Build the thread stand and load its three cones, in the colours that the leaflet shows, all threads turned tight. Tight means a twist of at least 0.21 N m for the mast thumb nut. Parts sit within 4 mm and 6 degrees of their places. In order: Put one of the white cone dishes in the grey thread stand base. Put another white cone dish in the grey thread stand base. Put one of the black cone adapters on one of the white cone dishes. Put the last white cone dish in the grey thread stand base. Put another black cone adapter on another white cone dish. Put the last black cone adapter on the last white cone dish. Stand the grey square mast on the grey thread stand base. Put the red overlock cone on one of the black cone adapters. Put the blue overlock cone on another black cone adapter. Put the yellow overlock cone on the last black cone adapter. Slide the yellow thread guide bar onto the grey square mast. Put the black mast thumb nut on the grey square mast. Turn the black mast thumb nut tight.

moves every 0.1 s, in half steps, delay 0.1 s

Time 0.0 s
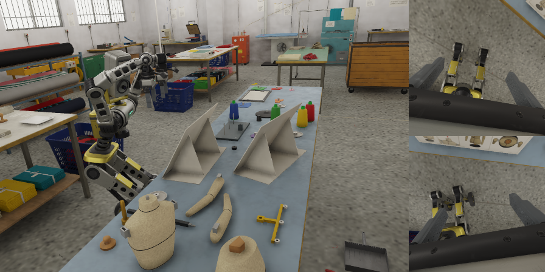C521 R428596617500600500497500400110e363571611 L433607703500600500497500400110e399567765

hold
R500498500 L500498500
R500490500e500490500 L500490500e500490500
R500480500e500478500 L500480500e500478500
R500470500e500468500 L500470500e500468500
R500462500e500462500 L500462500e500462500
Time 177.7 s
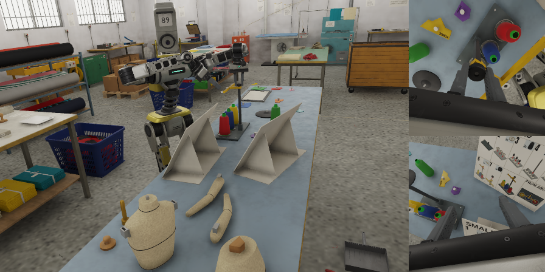C521 R512583637570571508512499401075e405559617 L545600708501600500400501498028e558557778

L498500500500500504512
hold
L500500500500492502500
L500500500500454502500
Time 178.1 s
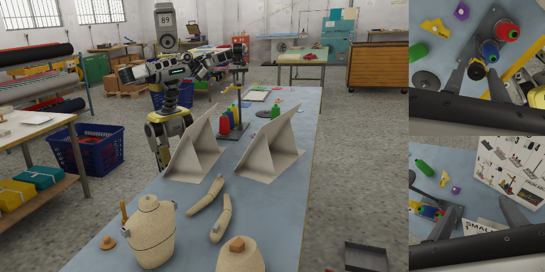C521 R512583637570571508512499401075e405559617 L545600708500600500400500496040e558557778

L500500500500412502500e496490502
L500498500500394500500
L500498500500390500500
L500500500500390500500
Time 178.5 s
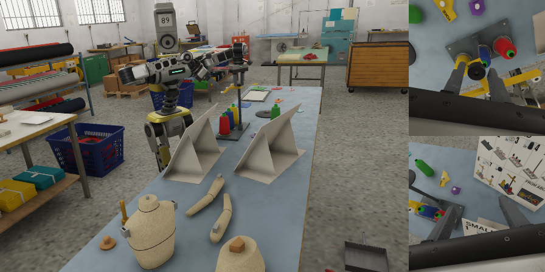C521 R512583637570571508512499401075e405559617 L545600708500600500428500430040e557556778

L500500500500390500500e498492502
L500500500500390500500
L500500500500390500500
L500502500500390500500e498494502
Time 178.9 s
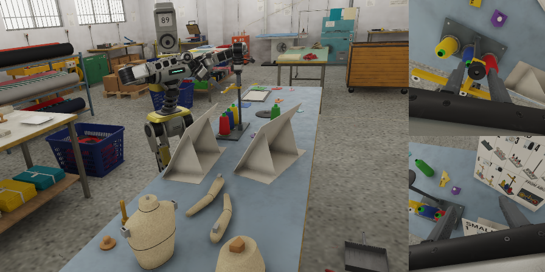C521 R512583637570571508512499401075e405559617 L545600708500600500503500400040e557554778

L500500500500388500500
L500498500500388500500
L502500500500390500500e496490502
L502500500500390500500
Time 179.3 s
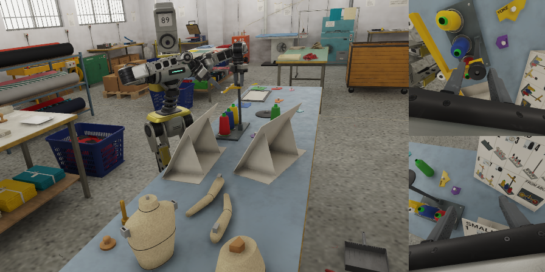C521 R512583637570571508512500401075e405559617 L545600708500600500576500435040e557553778

L500500500500390500500
L498500500500390500500
L500500500500390500500e496488502
L500500500500390500500
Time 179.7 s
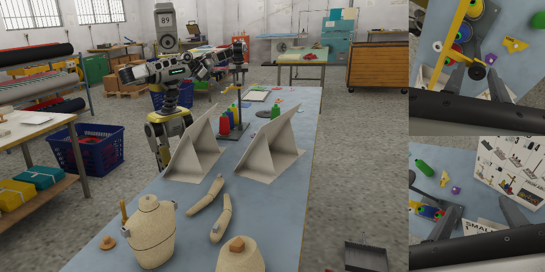C521 R512583637570571508512499401075e405559617 L545600708500600500599500511040e556551779

L500500500500390498500
L500500500500390500500
L500500500500390500500e496490500
L500500500500390500500
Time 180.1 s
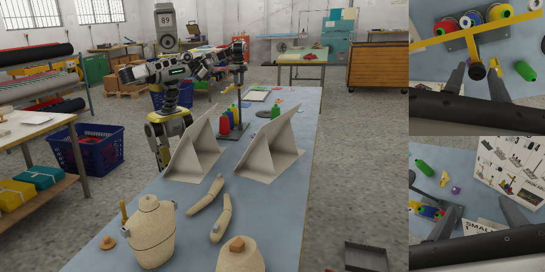C521 R512583637570571508512499401075e405559617 L545600708500600500559500581040e555550779

L500500500500390500500
L500500500500388500500e496488500
L500500500500388500500
L500500500500390500500
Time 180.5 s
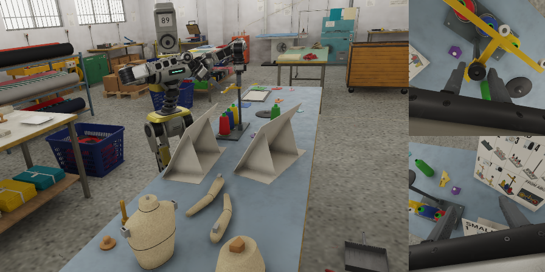C521 R512583637570571508512499401075e405559617 L545600708500600500480500598040e555547779

L500500500500390500500
L500500500500390500500e494486500
L500500500500398500500
L498500500500436500500
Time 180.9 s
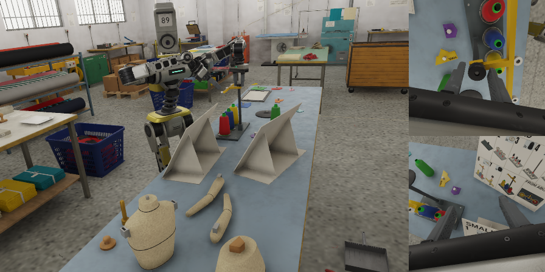C521 R512583637570571508512499401075e405559617 L545600708500600500415500553040e554545779

hold
L500500500
L500500500500500500500
hold
L500500500
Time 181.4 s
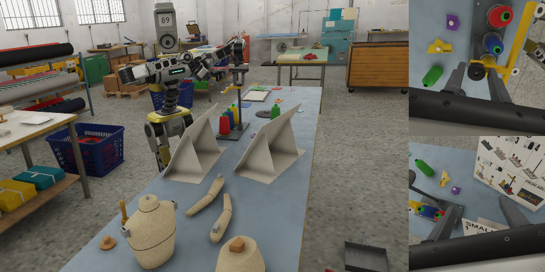C521 R512583637570571508512499401075e405559617 L545600708500600500410500544040e554545779

L500500500500500500460
hold
L502498500500508500500
L502498500500546500500
L500500500500586500500
L500502500500606500500e502506498
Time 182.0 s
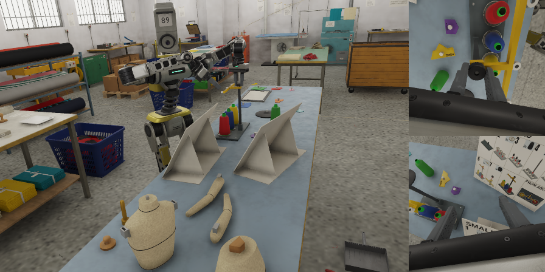C521 R512583637570571508512499401075e405559617 L545600708500600500430500571029e554547779

L500502500500610500500
L500502500500610500500
L500502500500610500500
L500502500498612500500e502508502
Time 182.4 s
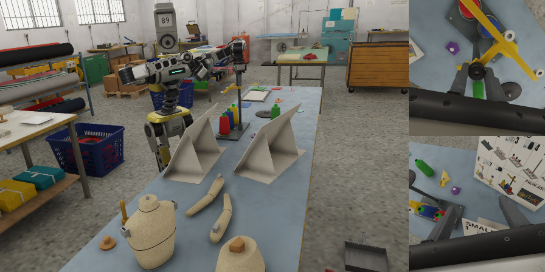C521 R512583637570571508512499401075e405559617 L545600708500600501504499600029e555548778

L500502500498612500500
L500502500500610502500
L500502500500610502500
L498502498498610502500e502508502
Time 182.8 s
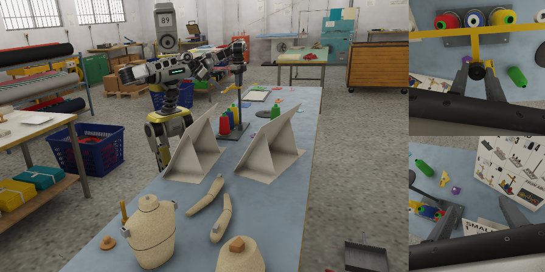C521 R512583637570571508512499401075e405559617 L546600708501600501577499564029e556550778

L498502500498610502500
L498502500500610502500
L500502500500610502500e502508502
L500502500500610502500
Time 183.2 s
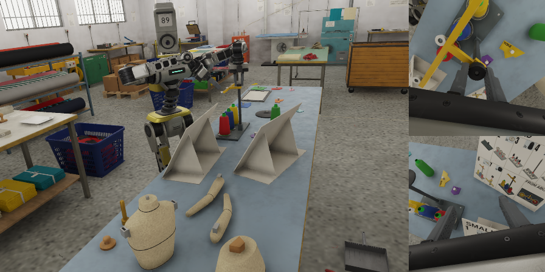C521 R512583637570571508512499401075e405559617 L546600708502600500599498487028e556552779

L498502500500610502500
L498502500500610502500e502508500
L500502500500612502500
L500502500502612502500
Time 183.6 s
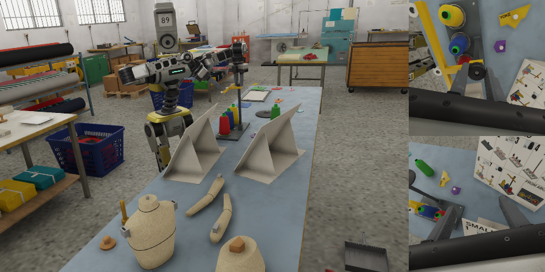C521 R512583637570571508512499401075e405559617 L545600708501600499557499418028e557554779

L500502500502610502500e502504498
L500502500500610502500
L498502500500610502500
L500502500500610500500e500502498
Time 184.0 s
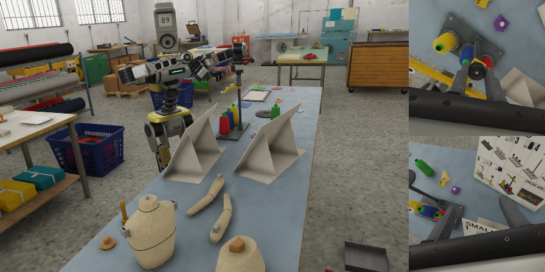C521 R512583637570571508512499401075e405559617 L545600708500600500478500402028e557555778

L500502498500610500500
L500502498500610502500
L500502498500612502500
L498502500498612502500e500504502
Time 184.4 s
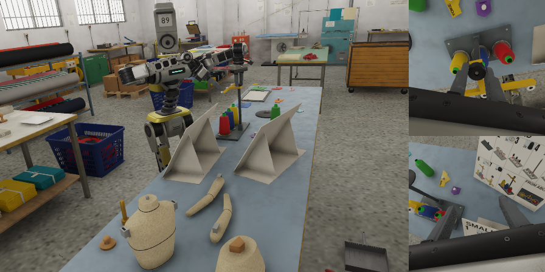C521 R512583637570571508512499401075e405559617 L546600708500600501413501450028e558556777

L498502500498602502500
L498502500500564502500
L498502500500524502500
hold
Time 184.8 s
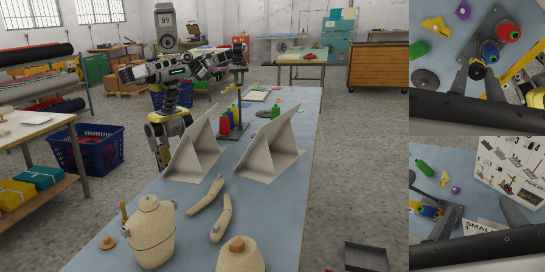C521 R512583637570571508512499401075e405559617 L545600708501600500400501497028e558556778

hold
L500502500500500504512
L500502500500492504500
L500500500500452502500
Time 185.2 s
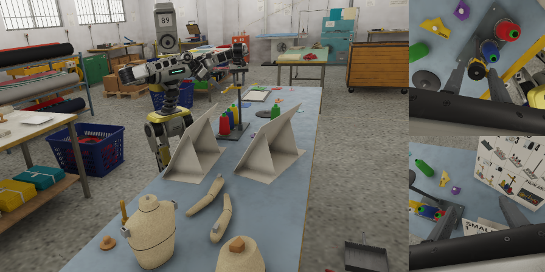C521 R512583637570571508512499401075e405559617 L545600708500600500400500496040e558557778

L500498500500412500500
L500498498500394500500e498492504
L500500498500390500500
L500500500500390500500
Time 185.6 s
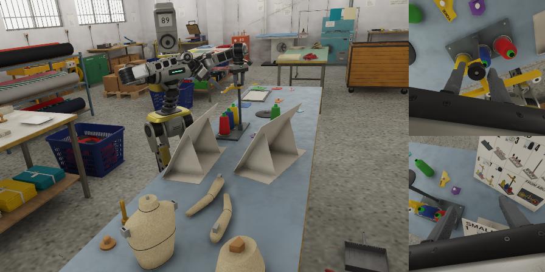C521 R512583637570571508512499401075e405559617 L545600707499600500428499430040e558556778

L500500500500390500500e498494504
L500500500500390500500
L500500500500390500500
L500500500500388500500e496490502
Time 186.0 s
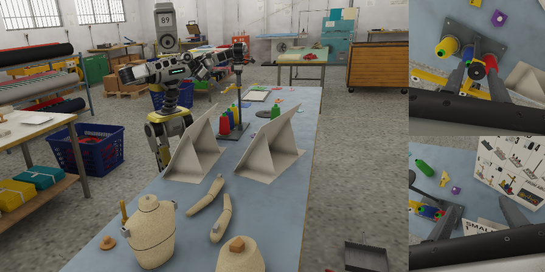C521 R512583637570571508512499401075e405559617 L545600708500600500503500400040e557555778

L500500500500388498500
L500500500500390498500
L500500500500390500500
L500500500500390500500e498492502
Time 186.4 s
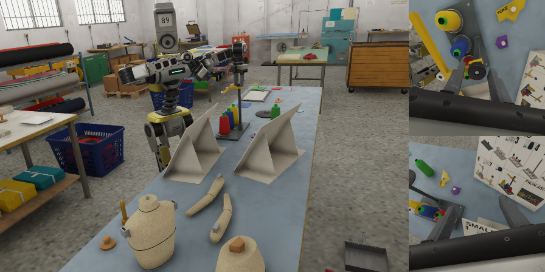C521 R512583637570571508512499401075e405559617 L545600707501600500576499435040e557553778

L500500500500390500500
L500500500500390500500
L500500500500390500500e498492502
L500500500500390500500
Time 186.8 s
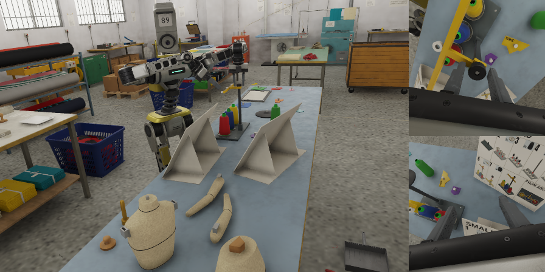C521 R512583637570571508512499401075e405559617 L545600708500600500599499512040e556552778

L500500500500390500500
L500500502500388500500e496490502
L500500500500388498500
L500500500500390498500
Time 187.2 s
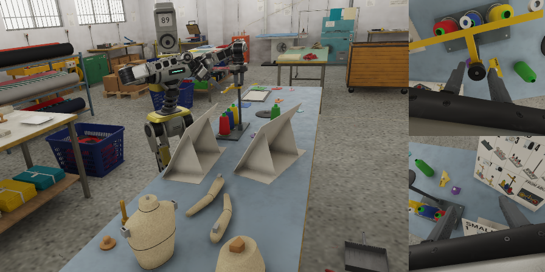C521 R512583637570571508512499401075e405559617 L545600708501600501558499582040e556550779

L500500500500390500500e496490502
L500500500500390500500
L500500500500390500500
L500500500500390500500e496490502
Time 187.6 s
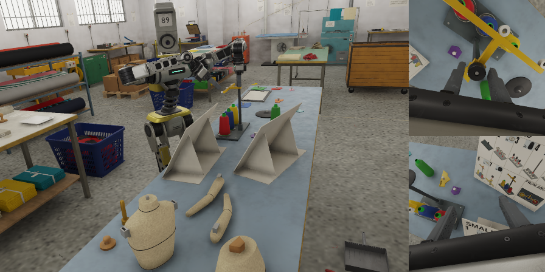C521 R512583637570571508512500401075e405559617 L545600708500600501479499598040e555548779

L500500500500390500500
L500498500500390500500
L500500500500398500500e494488502
L500500500500436500500
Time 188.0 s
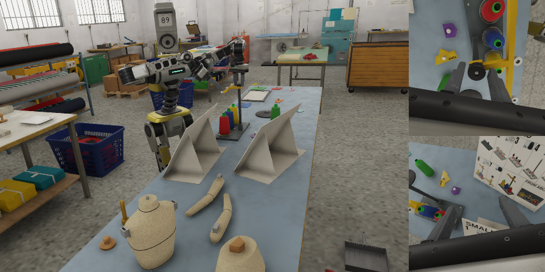C521 R512583637570571508512499401075e405559617 L545600708500600500415499553040e554546779

L498500500500476500500
hold
hold
L502500500500500500460
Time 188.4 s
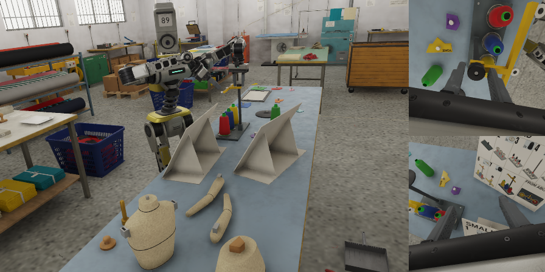C521 R512583637570571508512499401075e405559617 L545600708500600500410500544040e554545779

L502500500500508500500
L500500500500546500500
L500500500500588500500
L500500500500606500500
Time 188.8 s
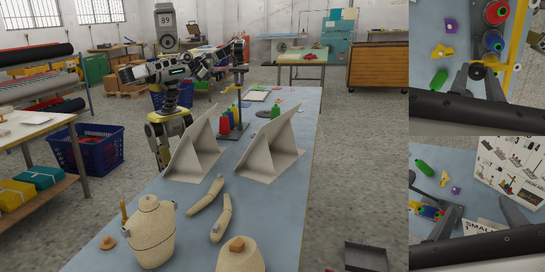C521 R512583637570571508512499401075e405559617 L545600708500600501429499571028e554546779

L500500500500610500500e504510500
L500500500498610500500
L498500500498610502500e502506502
L500500498498610502500
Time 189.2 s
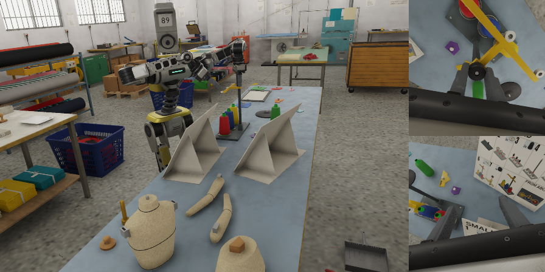C521 R512583637570571508512499401075e405559617 L546600708500600501504499600028e555548779

L500500498500612502500
L500500498498612502500
L498500500498610502500e500506504
L498500500498610502500
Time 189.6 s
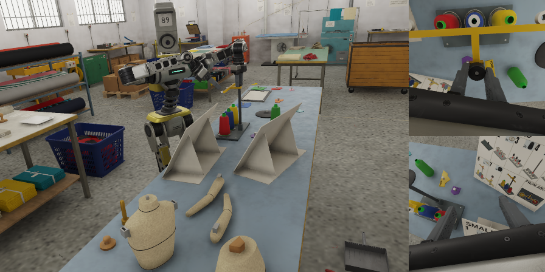C521 R512583637570571508512500401075e405559617 L546600708501600501576499565028e556550778

L498500500498610502500
L498500498500610502500
L498500500500610502500e502508502
L498500500500610504500
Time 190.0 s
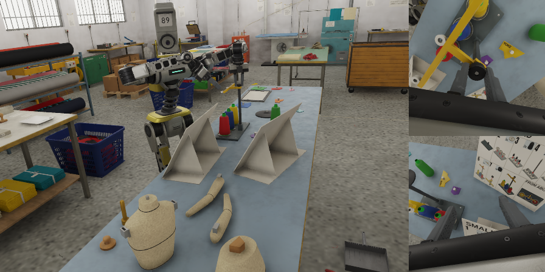C521 R512583637570571508512499401075e405559617 L546600708502600500599498487028e556552778

L498500500500610504500
L498500500500612504500e502506502
L498500500500612502500
L498500500500610502500
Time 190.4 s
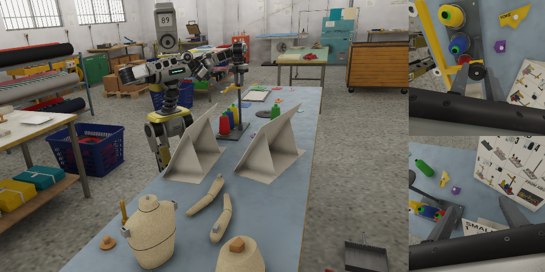C521 R512583637570571508512499401075e405559617 L545600708501600499557499418028e557553779

L500500500502610502500
L500500500502610502500e500500500
L500502500500610502500
L498500500500612502500
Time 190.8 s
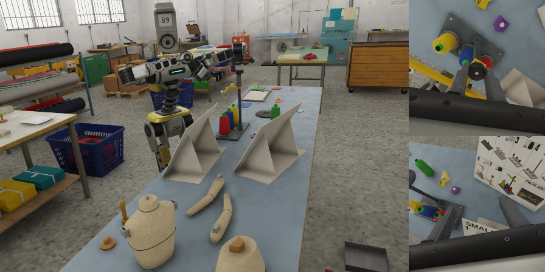C521 R512583637570571508512500401075e405559617 L546600708501600500479500402028e557554778

L498500500500612502500
L498502500500610502500e500502500
L498502500500610502500
L498502500500610502500
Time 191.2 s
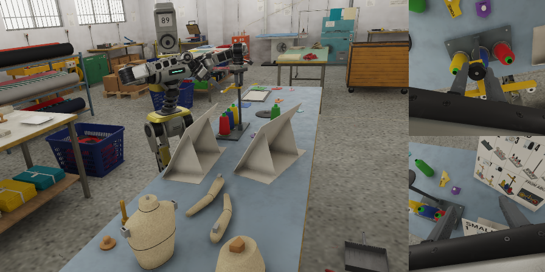C521 R512583637570571508512499401075e405559617 L546600708501600500414501450028e557556778

L500502500500604504500
L498500500500566504500
hold
hold
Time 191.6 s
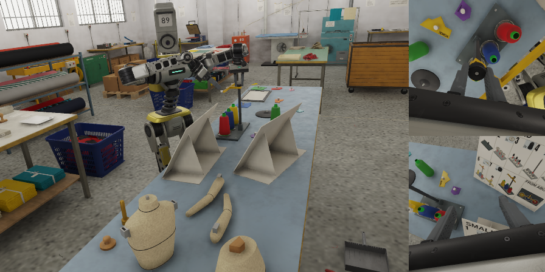C521 R512583637570571508512499401075e405559617 L546600708501600500400501497028e558557778

hold
L498500500500500504512
L498500500500492504500
L500500500500450502500
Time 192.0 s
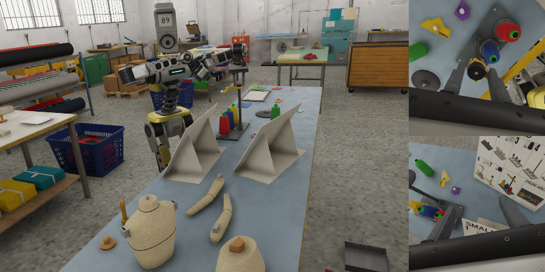C521 R512583637570571508512499401075e405559617 L545600708500600500400500495040e558557778

L500500500500406502500e498492504
L500500500500386502500
L500500498500382500500
L500502500500382500500e496492502
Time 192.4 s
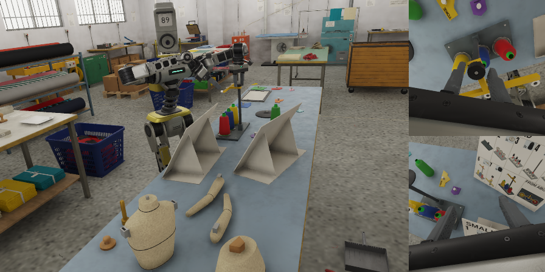C521 R512583637570571508512499401075e405559617 L545600708499600500433499426040e558556778

L500500500500382500500
L500498500500382500500
L502500500500382500500
L502500500500382498500e498492502
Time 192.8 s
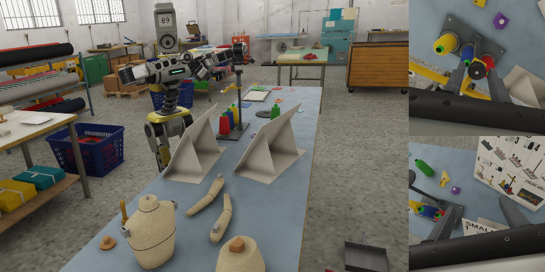C521 R512583637570571508512499401075e405559617 L545600708500600500515500401040e557555778

L500500500500380500500
L498500500500380500500
L500500500500382500500e496488502
L500500500500382500500
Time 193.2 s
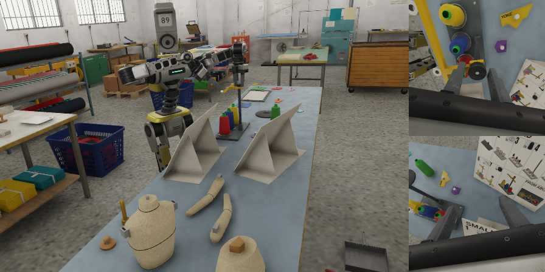C521 R512583637570571508512499401075e405559617 L545601708500600500586500450040e557553779

L500500500500382500500
L500500500500382500500
L500500500500382500500e496488500
L500500500500382500500
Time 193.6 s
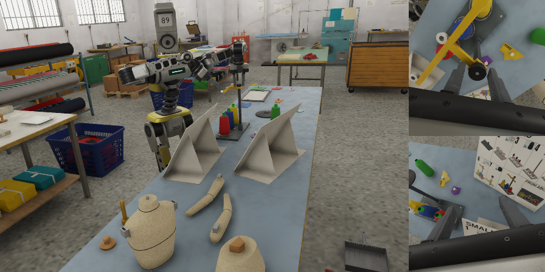C521 R512583637570571508512499401075e405559617 L545600708500600500594500535040e556551779

L500500500500380498500
L500500500500380500500e496490500
L500500500500382500500
L500498500500382500500
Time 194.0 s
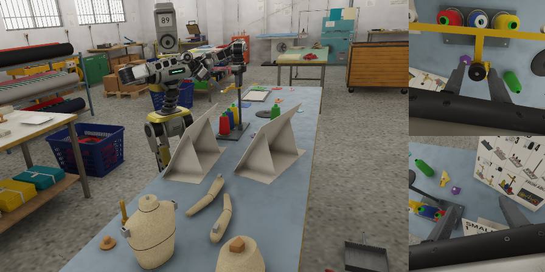C521 R512583637570571508512500401075e405559617 L545600708500600500531500595040e555549779

L500500500500390500500
L500500500500430500500e496490500
hold
hold
